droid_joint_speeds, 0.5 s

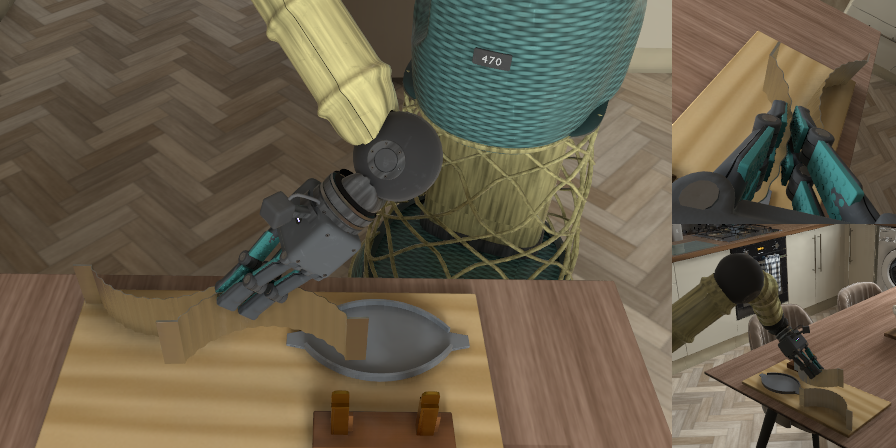R joints 129 18 46 108 84 83 134, 774 -135 116, 41 -57 -71, -81 -59 0, 7. Torso joints 456. Camera 1210 147 710, -67 -27 -69, -39 92 2

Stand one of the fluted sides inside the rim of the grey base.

[0.01, -0.20, 0.18, 0.20, 0.21, 0.17, 0.35, 1.00, 0.001]
